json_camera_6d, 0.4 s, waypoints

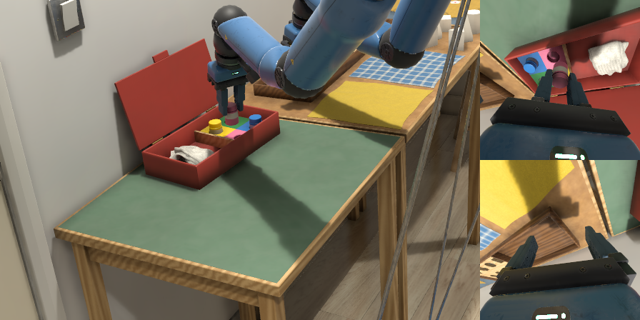R 155 -248 2084, -6 75 66, -82 34 -47, 94. L -21 -125 1872, 0 77 64, -90 28 -34, 31. Base. Camera 853, -11 -88 -45
{"right": {"position": [0.155, -0.248, 2.084], "rotation": [0.573, 0.565, -0.593, -0.817, 0.339, -0.466], "gripper": 0.094}, "left": {"position": [-0.021, -0.125, 1.872], "rotation": [0.442, 0.572, -0.691, -0.897, 0.282, -0.340], "gripper": 0.031}, "base": [0.000, 0.000, 0.000]}

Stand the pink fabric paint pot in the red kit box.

{"right": {"position": [0.155, -0.248, 2.084], "rotation": [0.573, 0.566, -0.593, -0.817, 0.339, -0.467], "gripper": 0.094}, "left": {"position": [-0.007, -0.135, 1.885], "rotation": [0.412, 0.582, -0.701, -0.911, 0.270, -0.311], "gripper": 0.022}, "base": [0.000, 0.000, 0.000]}
